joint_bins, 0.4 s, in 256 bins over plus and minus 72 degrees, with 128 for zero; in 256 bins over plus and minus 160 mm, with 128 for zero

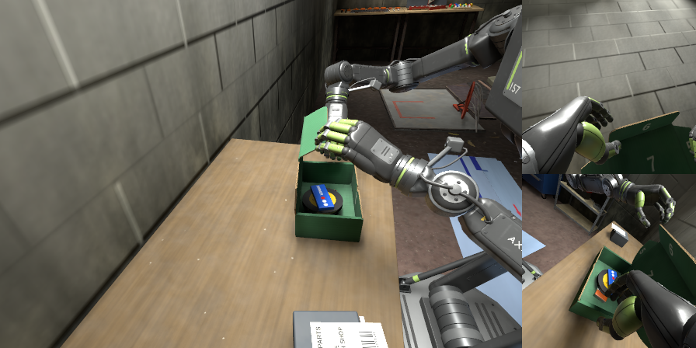R joints 46 40 -47 100 87 -75 -40, 446 -116 914, -3 6 -100, 12 99 6, 38, tips 15 19 124, 20 73 125, 4 72 125, -12 73 121, -28 72 110. L joints 6 42 -22 129 -6 -15 67, 476 110 1063, 65 -63 -42, -54 1 -84, 36, tips 16 -23 124, 21 -74 125, 4 -73 125, -13 -72 122, -28 -71 109. Torso joints 444. Base. Camera 514 649 1356, 18 -81 -56, -98 -17 -6

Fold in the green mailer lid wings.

115 139 140 135 128 147 159 101 128 128 128 128 128 128 128 129 128 128 128 128 128 129 128 123 142 135 136 139 116 143 101 128 128 128 128 128 128 128 128 128 128 128 128 129 126 128 128 128 128 128
